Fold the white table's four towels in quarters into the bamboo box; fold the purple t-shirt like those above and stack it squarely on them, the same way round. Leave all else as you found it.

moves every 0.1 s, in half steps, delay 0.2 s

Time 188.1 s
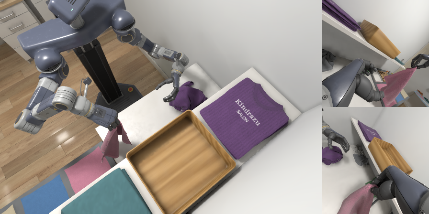C567 R448703321509600497596491474000t515539624i522550626m503548626r488547622l472549609e356700321 L501732367417512446446505584064t514493625i521414625m504413625r487413622l472411609e490774467

R498504501 L496498499490488524500t500502500i500498500m500498500r500498500l500499500
R498504501 L494498499491488520500
R498504501 L494500499492490517500t500501500i500499500r500498500l500498499
L496500501495494513500
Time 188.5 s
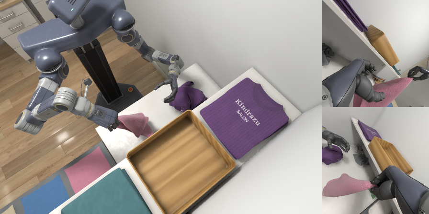C567 R448704320509600497596491474000t515539624i522550626m503548626r488547622l472549609e356701320 L501731366422493438438502578068t515495625i521412625m504411625r487411622l472410609e479780466

R499502504 L498498501496496507500
R499500504 L500498502497498503500
hold
hold
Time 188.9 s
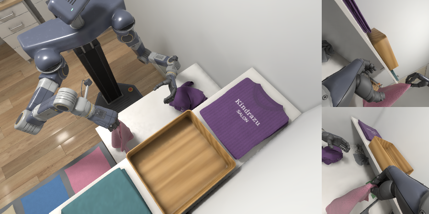C567 R448705321509600497596491474000t515539624i522550626m503548626r488547622l472549609e356702320 L500731366425486435435500576069t515495625i521411625m504411625r487410622l472408608e474782465

hold
hold
hold
L499500504
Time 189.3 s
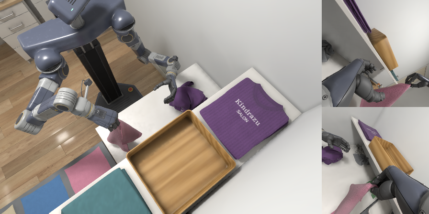C567 R448705321509600497596491474000t515539624i522550626m503548626r488547622l472549609e356702320 L500731366425486436435500576069t515495625i521411625m504411625r487410622l472408608e474782465

L503500505
L506500508e506496508
L506500508
L506502508
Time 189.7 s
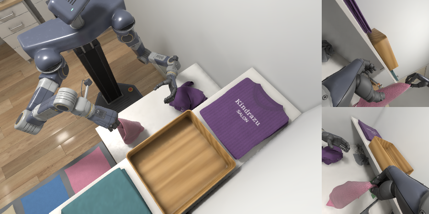C567 R448705320509600497596491474000t515539624i522550626m503548626r488547622l472549609e356702320 L501731367425486436435500576069t515495625i521411625m504411625r487410622l472408608e474781465

L506502510
L508500510
L508500510
L506500510
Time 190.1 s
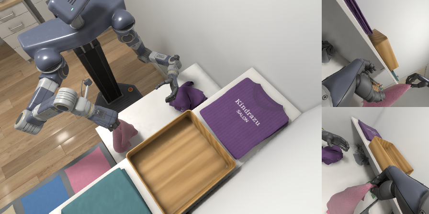C567 R448705321509600497596491474000t515539624i522550626m503548626r488547622l472549609e356702320 L503731368425486436435500576069t515495625i521411625m504411625r487410622l472408608e474781466

L506500508
L508500508
L508502508
L506500510
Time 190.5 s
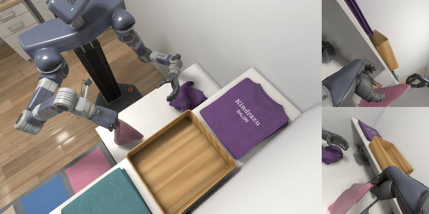C567 R448705321509600497596491474000t515539624i522550626m503548626r488547622l472549609e356702320 L505732370425486436435500576069t515495625i521411625m504411625r487410622l472408608e475781466

L506500510
L506500508
L506500508
L508502510
